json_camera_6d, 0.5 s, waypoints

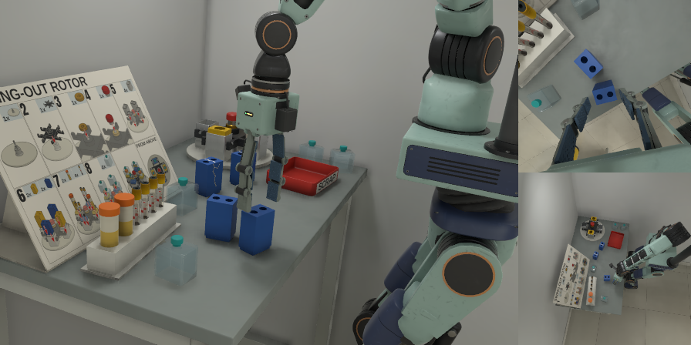R 1 39 975, -9 94 33, 66 -19 73, 66. Base. Camera 468, 9 -94 -33
{"arm": {"position": [0.001, 0.039, 0.975], "rotation": [-0.747, -0.283, 0.601, 0.659, -0.194, 0.727], "gripper": 0.066}, "base": [0.000, 0.000, 0.000]}

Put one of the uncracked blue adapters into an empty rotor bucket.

{"arm": {"position": [0.000, 0.056, 0.982], "rotation": [-0.747, -0.285, 0.601, 0.659, -0.198, 0.726], "gripper": 0.039}, "base": [0.000, 0.000, 0.000]}
